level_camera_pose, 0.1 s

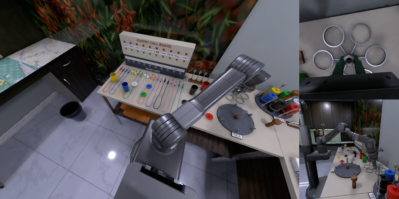R 748 674 544, 11 97 23, 90 0 -43, 26. Base. Camera 699, 0 82 57, 100 0 0
R687669386511597523590500457026 B500500500

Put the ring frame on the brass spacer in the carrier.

R687668386511597523590500457017
